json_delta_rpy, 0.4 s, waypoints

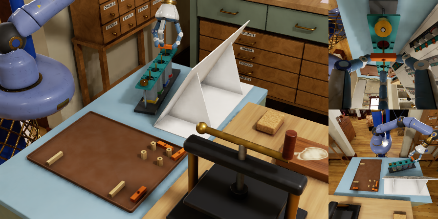R 426 407 964, 13 -46 -88, 95 -18 24, 50, tips 0 -38 146, 33 20 146, -20 11 143. Base. Camera 1264 -802 1660, -48 68 -56, 83 56 -3

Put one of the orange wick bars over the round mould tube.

{"arm": {"position": {"x": -0.2, "y": 0.9, "z": -10.0}, "grip": 0.26, "thumb": {"thumb_x": 0.0, "thumb_y": 9.0, "thumb_z": -2.0}, "index": {"index_x": -8.5, "index_y": -11.5, "index_z": -3.0}, "middle": {"middle_x": -2.1, "middle_y": 1.5, "middle_z": 0.9}}}
